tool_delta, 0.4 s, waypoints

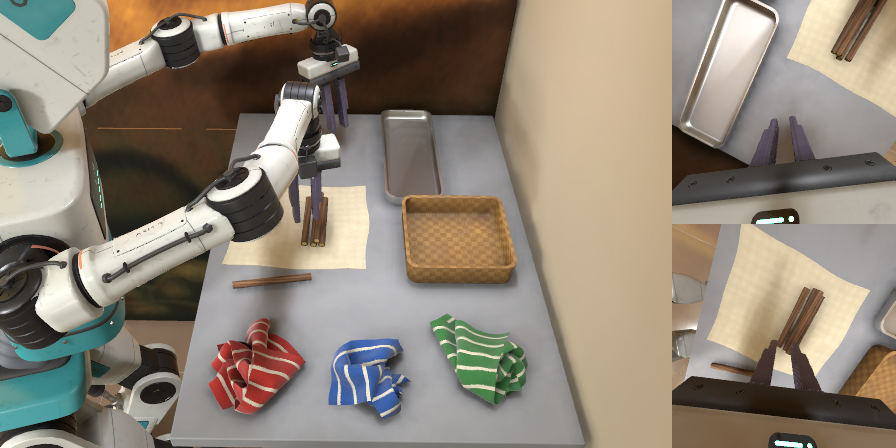R -58 867 954, 0 100 0, 97 0 26, 27. L 5 857 1247, 14 98 -11, -82 5 -57, 21. Base. Camera 938, 0 68 73, 100 0 0

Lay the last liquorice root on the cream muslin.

R467471503500499471500 L500500500
